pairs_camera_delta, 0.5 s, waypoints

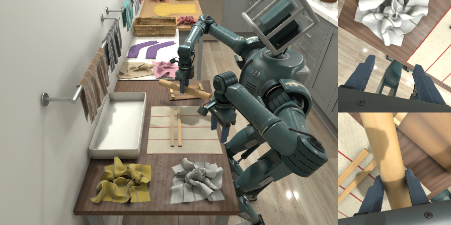R 79 -122 1324, 1 80 60, 53 -52 67, 35. L 179 73 918, 2 80 60, -34 -56 76, 63. Base. Camera 819, -2 -80 -61

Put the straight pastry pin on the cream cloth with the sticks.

R: position x=-33 y=+72 z=-82 rotation rx=+0.3 ry=+27.1 rz=+20.6 grip=-35 | L: position x=+0 y=+0 z=+0 | base forward=+0 left=+0 turn_left=+0.0
